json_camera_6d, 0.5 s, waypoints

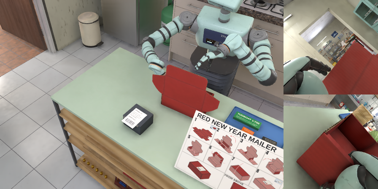R 163 -7 1534, -4 69 72, 85 41 -34, 3, tips 12 30 104, 18 45 105, 2 46 103. L 294 -126 1255, -46 81 37, 69 5 72, 81, tips 12 10 103, 18 -89 104, 4 -90 105. Base. Camera 1102, 1 -70 -71
{"right": {"position": [0.163, -0.007, 1.534], "rotation": [0.533, -0.599, 0.598, 0.845, 0.409, -0.343], "gripper": 0.003, "thumb": [0.012, 0.030, 0.104], "index": [0.018, 0.045, 0.105], "middle": [0.002, 0.046, 0.103]}, "left": {"position": [0.294, -0.126, 1.255], "rotation": [-0.565, -0.587, 0.580, 0.687, 0.054, 0.724], "gripper": 0.081, "thumb": [0.012, 0.010, 0.103], "index": [0.018, -0.089, 0.104], "middle": [0.004, -0.090, 0.105]}, "base": [0.000, 0.000, 0.000]}

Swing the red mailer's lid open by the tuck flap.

{"right": {"position": [0.161, -0.004, 1.537], "rotation": [0.544, -0.599, 0.588, 0.838, 0.420, -0.347], "gripper": 0.000, "thumb": [0.017, 0.068, 0.080], "index": [0.015, 0.017, 0.088], "middle": [0.004, 0.033, 0.096]}, "left": {"position": [0.242, -0.110, 1.244], "rotation": [-0.712, -0.502, 0.490, 0.534, 0.066, 0.843], "gripper": 0.081, "thumb": [0.012, 0.010, 0.104], "index": [0.018, -0.089, 0.105], "middle": [0.004, -0.090, 0.105]}, "base": [0.000, 0.000, 0.000]}
